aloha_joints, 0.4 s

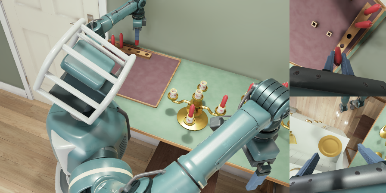R joints -13 145 42 74 -39 115 -157, 372 -305 473, 0 0 -100, 0 100 0, 110. L joints 114 86 -103 53 84 -100 -47, 327 715 146, -1 0 -100, 24 97 0, 19. Torso joints 467. Base. Camera 58 -603 1040, 17 68 -71, 98 -20 4
[1.998, 1.494, -1.800, 0.930, 1.472, -1.749, -0.819, 0.17, -0.225, 2.524, 0.725, 1.288, -0.680, 2.006, -2.736, 1.00, 0.467, 0.000, 0.000, 0.000]

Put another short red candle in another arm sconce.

[1.980, 1.455, -1.736, 1.202, 1.533, -1.821, -0.455, 0.13, -0.226, 2.524, 0.725, 1.287, -0.680, 2.006, -2.737, 1.00, 0.467, 0.000, 0.000, 0.000]
